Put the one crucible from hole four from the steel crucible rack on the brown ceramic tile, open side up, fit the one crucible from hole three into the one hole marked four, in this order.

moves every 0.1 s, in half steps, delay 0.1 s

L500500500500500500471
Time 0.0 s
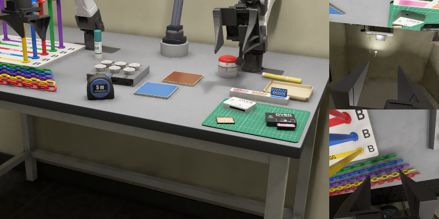C523 R402597617502600502591500459075 L542594563453521414587493451075

L489500505501502498500
L470502513504506498500
L442502526506510494500
L416498536507514493500
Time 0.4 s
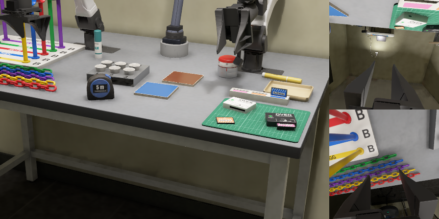C523 R402597617502600502591500459075 L539595565451523416585493448046

L398494545510518492500
L390496550513518492500
L389500556511520491500
L388504560512520489500
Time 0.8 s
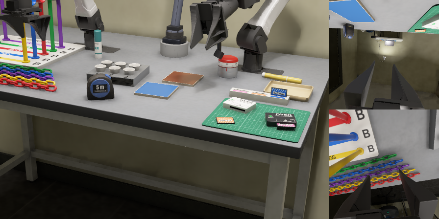C523 R402597617502600502591500459075 L520594574443532424578493438046

L393506561512520489500
L392502563514518490500
L390504569514520490500
L391506574514520490500
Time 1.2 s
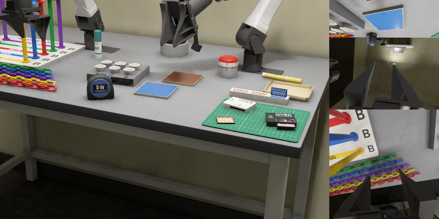C523 R402597617502600502591500459075 L500595586436542435569493428046

L393508575514520490500
L391506574514520490500
L393506575514520490500
L396506578514520490500
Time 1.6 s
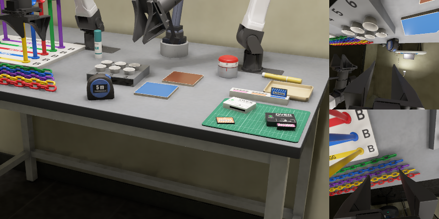C523 R402597617502600502591500459075 L480596600432551448558495419046

L400512578514518490500
L405520571514518490500
L421530554511514491500
L439538531507510493500
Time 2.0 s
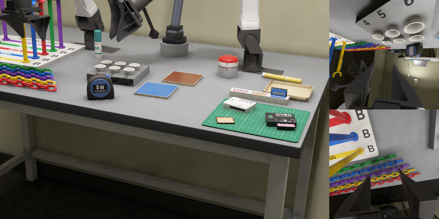C523 R402597617502600502591500459075 L462598613430559460549499413046

L461532515
L481518507
hold
hold
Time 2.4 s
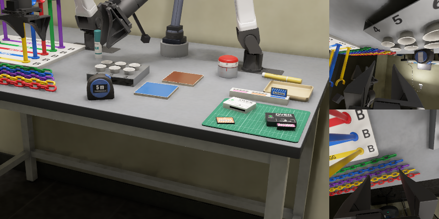C523 R402597617502600502591500459075 L456603615431562463546499411046

L494512501504502501500
L498528499507504500500
L502544497510504499500
L508554491511502498500
L506552492
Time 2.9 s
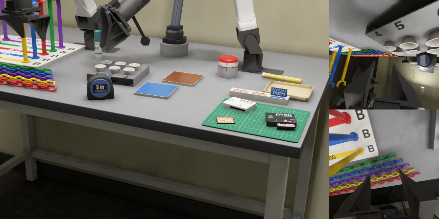C523 R402597617502600502591500459075 L456606615430563467545503411046

L503546495504500498500
L500536500
L500526500501500498497
L499518497
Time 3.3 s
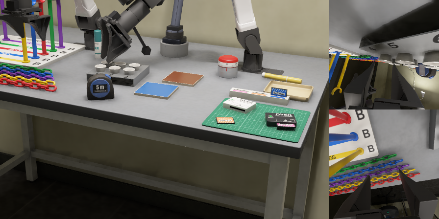C523 R402597617502600503591500459075 L456615614430565469544505410046

L501514496500500500497
hold
L503510499501500498497
hold
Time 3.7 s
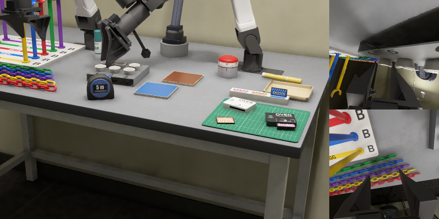C523 R402597617502600502591500459075 L456616614430564469544505410041

L501506498501500498497
hold
L501506498500500500497
hold
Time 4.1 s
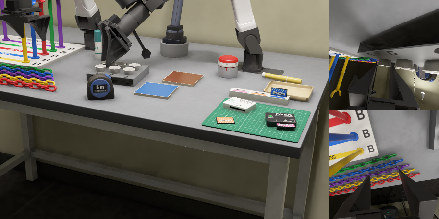C523 R402597617502600502591500459075 L456617614430565469544505410035

hold
L501506498501500498497
L501502498
L501484498
L504462498
L516432498500496500500
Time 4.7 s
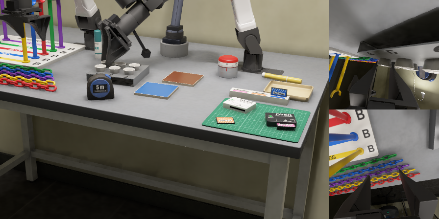C523 R402597617502600503591500459075 L456615614431565469544505410034

L532412495500492500500
L562420483499484502500
L587444481499478502500
L611470477500472500500
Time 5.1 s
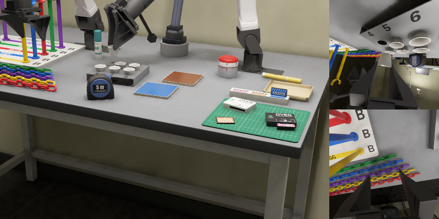C523 R402597617502600503591500459075 L464602612433565465550504413034

L623490473499470497500
L629502472499468497500
L627508474499468497500
L626512476499468497500
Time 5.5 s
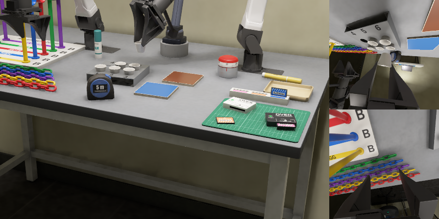C523 R402597617502600503591500459075 L486600608441565453565504424034

L624516476499470497500
L614530477501472498500
L601544478501474498500
L575554485501482498500
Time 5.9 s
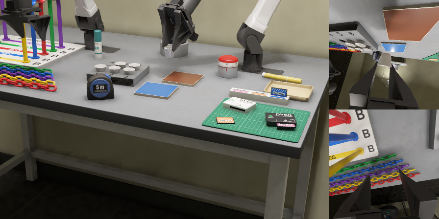C523 R402597617502600503591500459075 L507604603451566443578503437034

L547552490499488497500
L522534495
L509514497500496500500
hold
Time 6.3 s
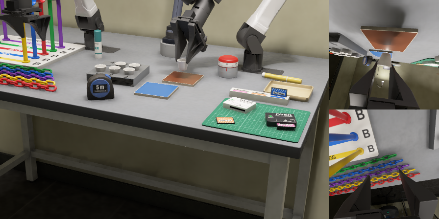C523 R402597617502600503591500459075 L515612602456567440581502442034

hold
L500518500501498503500
L500534500
L504536498499496502500
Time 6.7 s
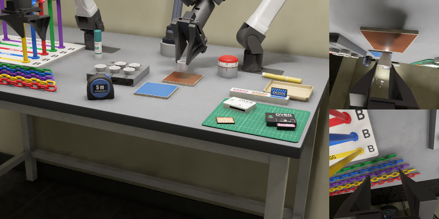C523 R402597617502600503591500459075 L515614602455566440582503442034

L501526498
L501516498
L501510498500500500512
L501506498500500500500
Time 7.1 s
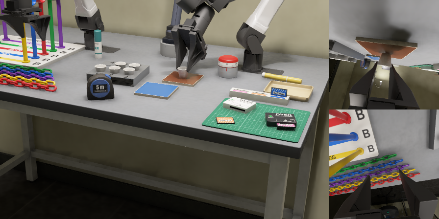C523 R402597617502600503591500459075 L515618601456566439583503444036

hold
L502504501
hold
hold
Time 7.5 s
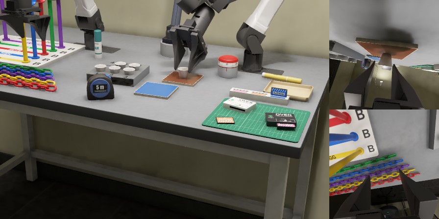C523 R402597617502600503591500459075 L515618602456566439582503443046

hold
L502484501
L497462501500502500500
L479432496500508500500
L453416495501516503500
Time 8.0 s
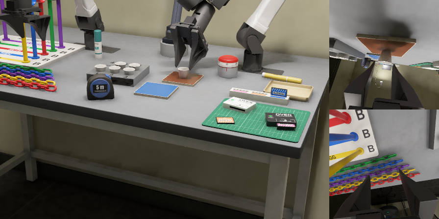C523 R402597617502600503591500459075 L515615601456566439582502443046

L423428490501528503500
L403456484501536503500
L391482483500542500500
L387490485499542502500
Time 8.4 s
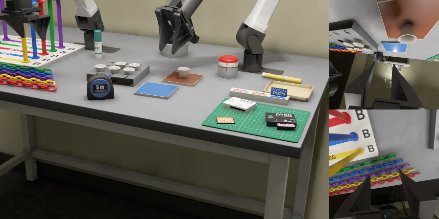C523 R402597617502600503591500459075 L501603600445566449570504429046

L386494487499540504500
L389502487499538504500
L411512486501530503500
L437520490500520500500
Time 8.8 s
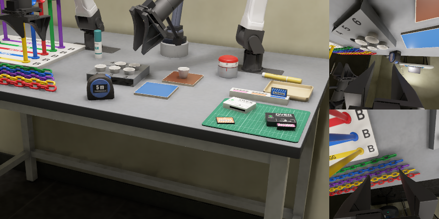C523 R402597617502600503591500459075 L480603598433565465550505414046

L468516493500510500500
L484506495
hold
hold
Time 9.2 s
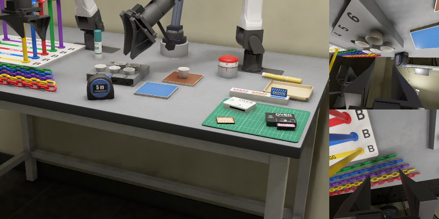C523 R402597617502600503591500459075 L475606597431566469545505411046

L494524498
L492546497501500503500
L497556493
L501548498
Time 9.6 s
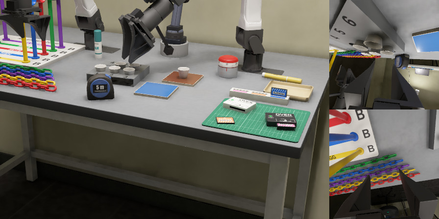C523 R402597617502600503591500459075 L474611597430565469545506411046

L501534498
L503526499500500500497
L503518499
L503512499501500498497
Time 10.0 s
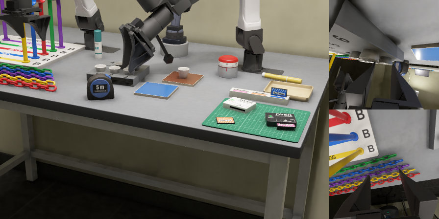C523 R402597617502600503591500459075 L474616597430564469545506411043

hold
L501506498500500500497
hold
L503506499500500500497
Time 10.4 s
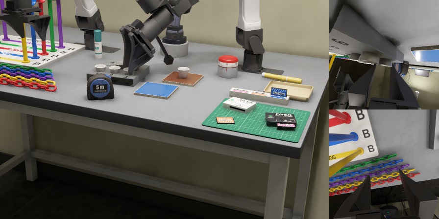C523 R402597617502600503591500459075 L474617597430564469545506411037

L503506499
L503506499501500498497
hold
L504506498
L503504499
L502488501
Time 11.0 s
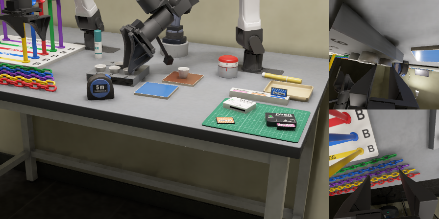C523 R402597617502600503591500459075 L474617597430564469545506411034

L502468501
L498438503
L485418512
L458424535
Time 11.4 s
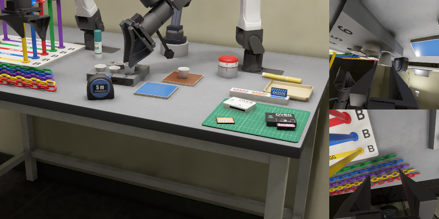C523 R402597617502600503591500459075 L474610597431565469545506411034

L436448561
L427480574
L429502571
L442520555
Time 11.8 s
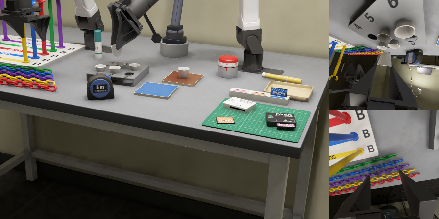C523 R402597617502600503591500459075 L463602608430564469545506411034

L459524537
L477518521
hold
hold
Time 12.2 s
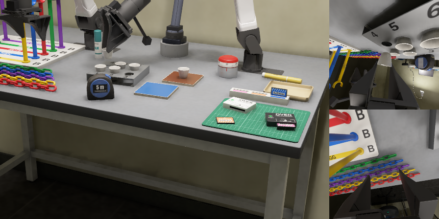C523 R402597617502600503591500459075 L457606614431565469545505411034

hold
L493516503499500502500
L492536504
L498544503
L502540501
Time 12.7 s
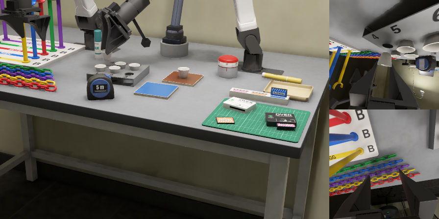C523 R402597617502600503591500459075 L456609615430565469544505411034

L502532501
L500530500
L500524500
L501522503
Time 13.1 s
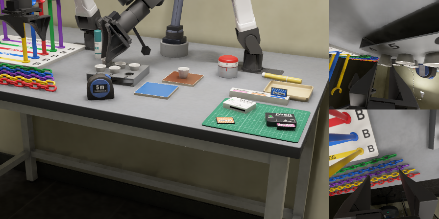C523 R402597617502600503591500459075 L456615615430564469545505411034

hold
hold
L502508504
hold
L502508504501502498512
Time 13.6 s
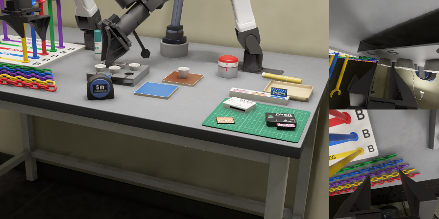C523 R402597617502600503591500459075 L456616615430564469545505411034

hold
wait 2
L503506502
L503490502
L507470504
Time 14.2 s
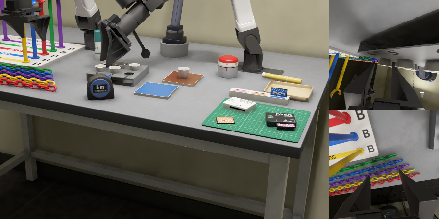C523 R402597617502600503591500459075 L456616615430564469545505411046

L513444506
L517422511500500500529
L529414517501500503500
L544418524
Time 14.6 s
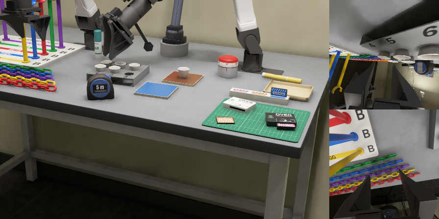C523 R402597617502600503591500459075 L458609615431566469545504411046

L549434528
L546452525
L531476515
hold
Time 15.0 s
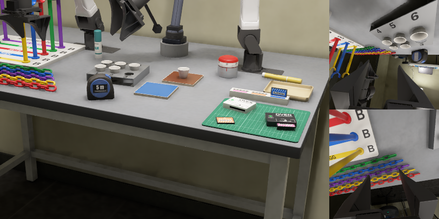C523 R402597617502600503591500459075 L466596620430564470544506410075

hold
hold
hold
hold
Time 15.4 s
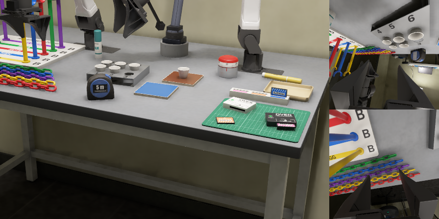C523 R402597617502600503591500459075 L467595620430565470544505410075

hold
hold
hold
hold
